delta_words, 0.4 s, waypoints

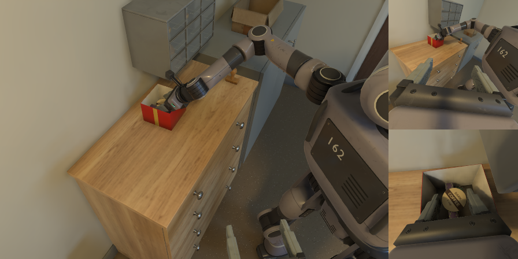R -122 791 827, -64 68 36, 42 -7 90, 64. L 121 541 213, -8 28 96, 99 -4 9, 94. Camera 864, 0 75 66, 100 0 0

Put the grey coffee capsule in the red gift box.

R right 10 up 20 near 5 tipaway 0 L right 0
